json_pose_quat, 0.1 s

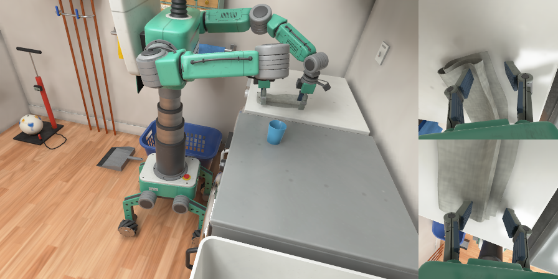R 441 57 877, 16 18 -97, -2 -98 -19, 52. L 618 54 875, 2 19 -98, -2 -98 -19, 54. Base. Camera 256 -1084 1455, -4 80 -60, 99 10 7
{"right": {"position": [0.441, 0.057, 0.877], "rotation": [0.094, -0.992, 0.017, -0.079], "gripper": 0.052}, "left": {"position": [0.618, 0.054, 0.875], "rotation": [0.096, -0.995, 0.013, -0.010], "gripper": 0.054}, "base": [0.000, 0.000, 0.000]}

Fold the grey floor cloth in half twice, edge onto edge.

{"right": {"position": [0.441, 0.053, 0.885], "rotation": [0.063, -0.995, 0.015, -0.078], "gripper": 0.055}, "left": {"position": [0.619, 0.050, 0.883], "rotation": [0.064, -0.998, 0.013, -0.008]}}
